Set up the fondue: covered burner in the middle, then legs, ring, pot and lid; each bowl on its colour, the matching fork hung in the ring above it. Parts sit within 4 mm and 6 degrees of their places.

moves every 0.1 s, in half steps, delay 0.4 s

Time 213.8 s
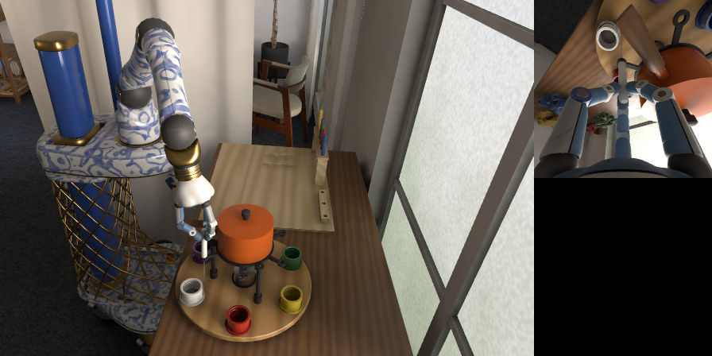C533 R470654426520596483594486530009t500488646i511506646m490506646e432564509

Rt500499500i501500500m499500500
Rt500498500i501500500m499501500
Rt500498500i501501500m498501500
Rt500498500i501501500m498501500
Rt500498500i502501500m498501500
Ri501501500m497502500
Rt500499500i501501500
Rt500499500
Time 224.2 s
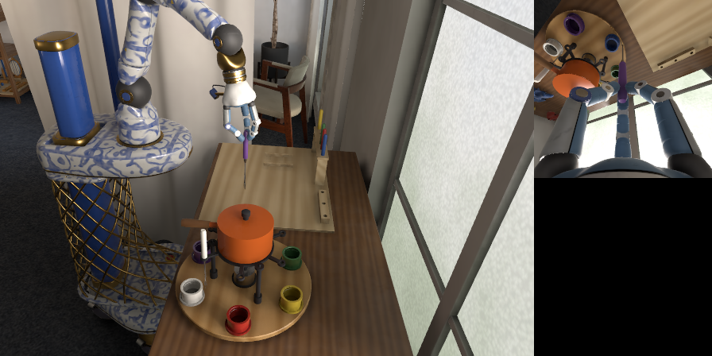C533 R489621486521597486592486538009t500486646i511506647m490505645e420540550

R450508410498504501500
R459510426
R471510445
R484506472
hold
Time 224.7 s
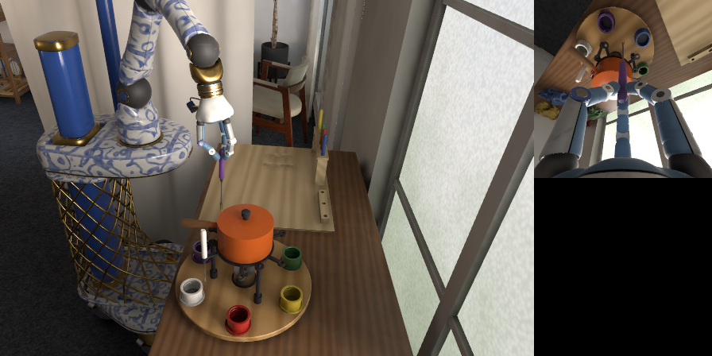C533 R475622461518597484595488530009t500486646i511506647m490505646e425543540

hold
hold
hold
hold
R502502499499500498500
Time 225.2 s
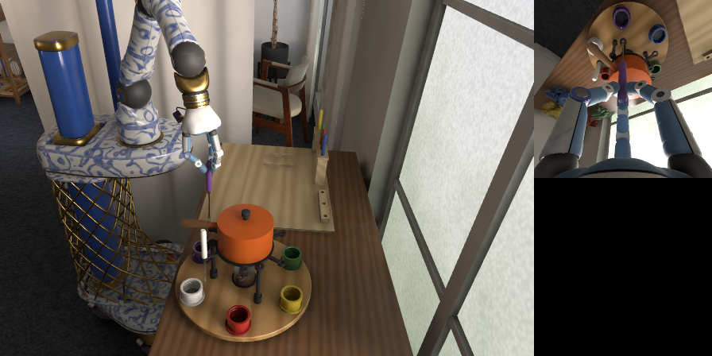C533 R471624454518597483595488530009t500486646i511506647m490505646e427545536

R503506497496500495500
R503508497494500496500
R502508499497500497500
R502510499
R500510500
R500510500
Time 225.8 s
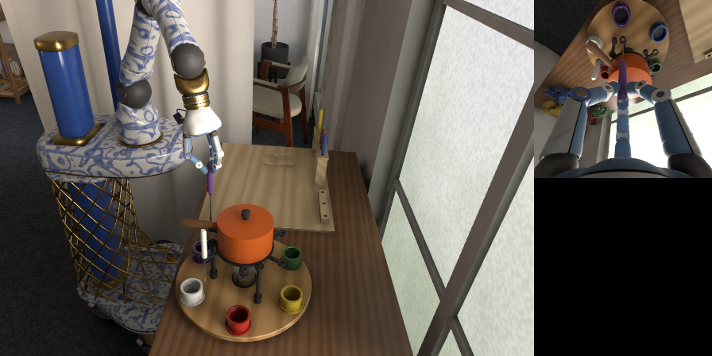C533 R472625453520596481594487530009t500486646i511506647m490505646e426545537

R501508502
R500510500
R500510500
R500510500t501513493m507496496
R500510500
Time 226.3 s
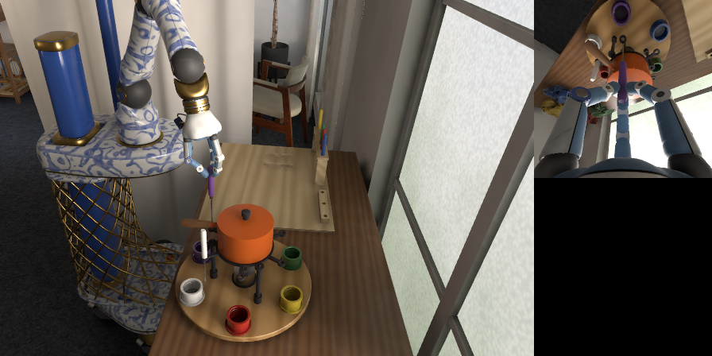C533 R472627453520596481594486530009t500486646i511506647m490505646e426545536

R500508500
hold
hold
R498518501
R498536501t501513493i487487491m508495496
